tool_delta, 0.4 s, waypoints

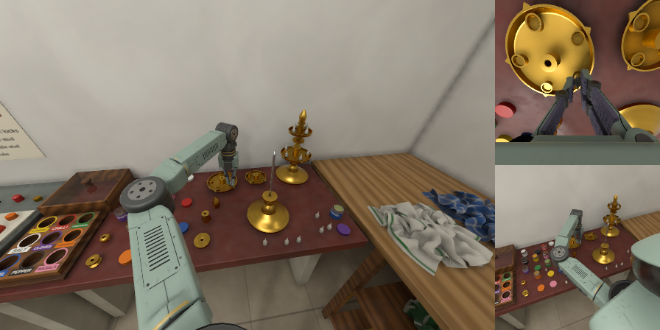R -81 513 598, 0 100 0, 100 0 -1, 11. Base. Camera 566, 0 58 82, 100 0 0

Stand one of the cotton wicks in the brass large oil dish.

R501500511500500500515 B499501500
